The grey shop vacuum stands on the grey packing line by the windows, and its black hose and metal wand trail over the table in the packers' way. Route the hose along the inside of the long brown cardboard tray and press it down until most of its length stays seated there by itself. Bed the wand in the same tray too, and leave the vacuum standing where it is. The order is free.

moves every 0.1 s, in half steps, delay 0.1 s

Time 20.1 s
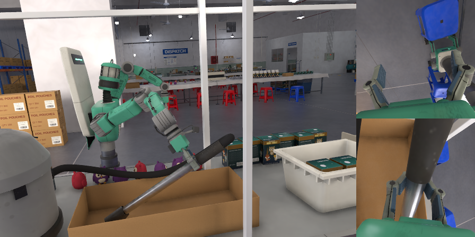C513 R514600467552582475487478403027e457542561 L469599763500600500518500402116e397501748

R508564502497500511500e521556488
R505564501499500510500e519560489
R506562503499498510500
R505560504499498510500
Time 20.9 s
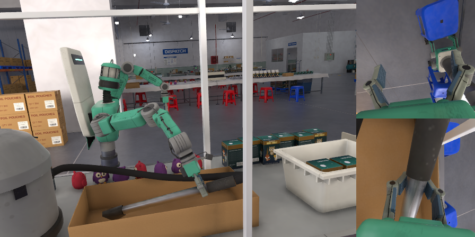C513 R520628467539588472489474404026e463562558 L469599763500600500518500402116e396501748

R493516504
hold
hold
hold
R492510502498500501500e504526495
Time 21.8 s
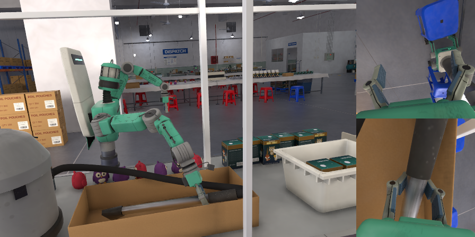C513 R521639466536589471490473404026e464570557 L469599764500600500518500402116e396501748

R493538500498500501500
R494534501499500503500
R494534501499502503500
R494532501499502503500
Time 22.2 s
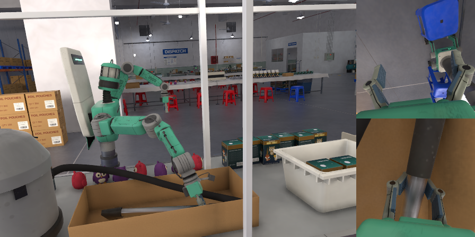C513 R521650466535589471492472404026e464577555 L469599763500600500518500402116e396501748

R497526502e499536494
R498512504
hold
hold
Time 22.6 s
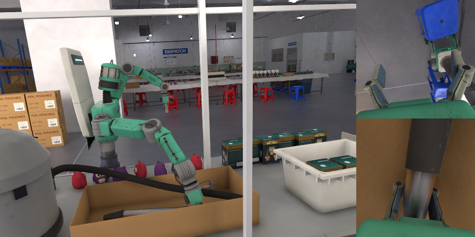C513 R521657465533590471492472404000e464582554 L469599763500600500518500402116e396502748

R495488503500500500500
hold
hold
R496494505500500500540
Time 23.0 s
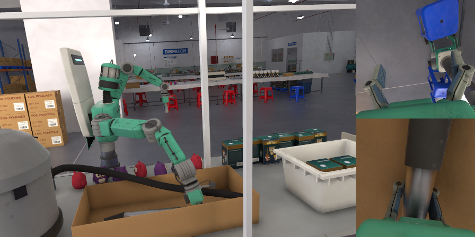C513 R520657465533590471492472404000e464582554 L469599764500600500518500402116e396502748

R496494505500500500540
R498492504499500498540
R497490502499500498540
R497490502500500500540
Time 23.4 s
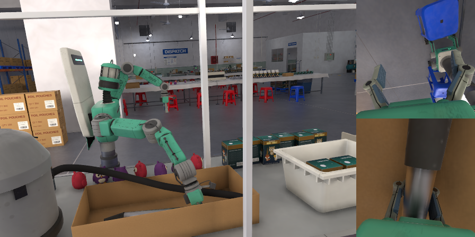C513 R520657465533590470492472405000e464582554 L469599764500600500518500402116e396502748

R495492503500500500530
hold
hold
hold
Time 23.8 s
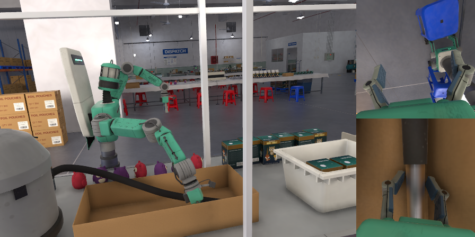C513 R520656466534589470492471405046e464582554 L469599764500600500518500402116e396502748

hold
hold
hold
R497494502
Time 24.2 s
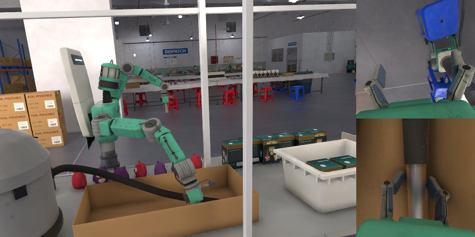C513 R520656466534589470492472404049e464582554 L469599764500600500518500402116e396502748

R491476508
R483452515
R475428521
R471416526e512442540
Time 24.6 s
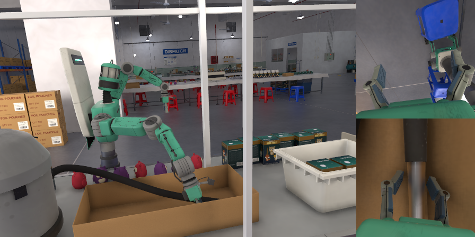C513 R519652467534589470492472405050e465577556 L469599763500600500518500402116e396502748

R468414528
R464418530502500503500
R454422536502502508500
R445424541504504511500e502452550
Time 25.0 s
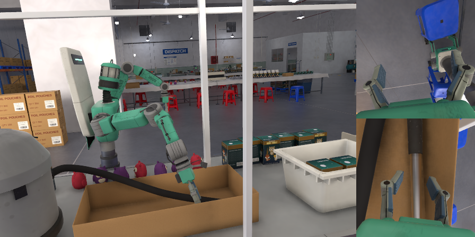C513 R512634473533590471492472404050e466562566 L469599764500600500518500402116e397501748

R438426548505504513500e501456553
R429432553507504517500e499460554
R425444558508504518500
R422456560509504516500
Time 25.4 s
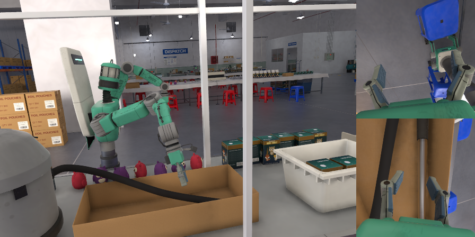C513 R499619483524593473492474404050e466550578 L469599764500600500518500402116e397501748

R416470563511504515500e494470550
R411482566513504513500e495478547
R413490565512504512500e493480544
R421492558511504510500e492482537
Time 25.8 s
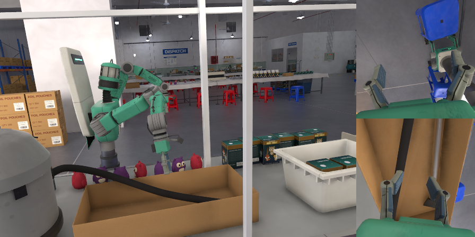C513 R481613496514597479491480402050e464541589 L469599764500600500518500402116e397501748

R437492546508502509500
R458494532507502508500
R479496515
hold
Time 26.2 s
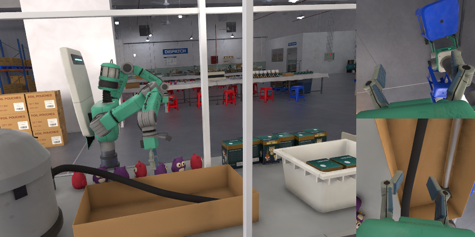C513 R468612506508599485490486402050e462537596 L469599764500600500518500402116e397501748

R497498502
hold
R498500501
R496516498501500502500
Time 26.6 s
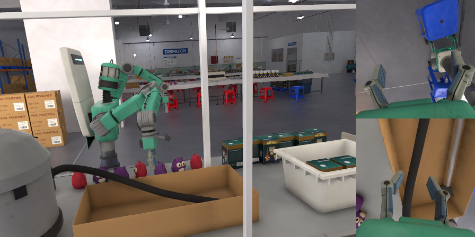C513 R467612506507599485490486401050e461537596 L469599764500600500518500402116e397501748

R493534492504502502500
R491550489504504502500e516532476
R488560488505504504500e519540473
R489562490505504504500e516538472
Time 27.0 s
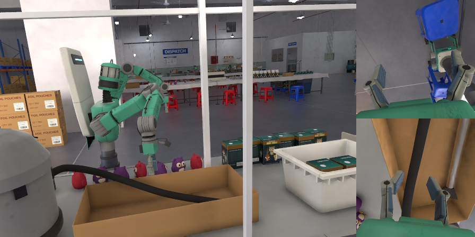C513 R466619505505599487488488401050e463541592 L469599764500600500518500402116e397501748

R492554491502504503500e514534476
R494544494501502502500e510528482
R496536498e508524486
R496532498500500500500
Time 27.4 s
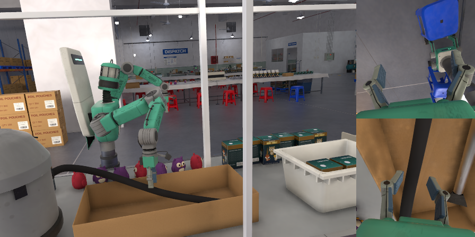C513 R465632502502599490486490401050e466548587 L469599764500600500518500402116e397501748

R496530498
R499528498
R499522498
R498512501
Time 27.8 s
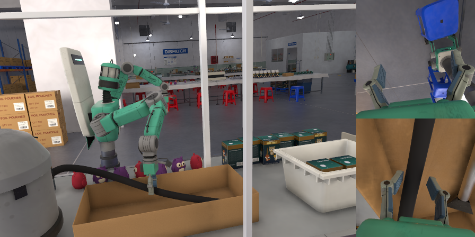C513 R465640501502599490486490401050e467551584 L469599764500600500518500402116e397501748

hold
hold
R497494502500500500460
R498496501500500500460
R498496501500500500460
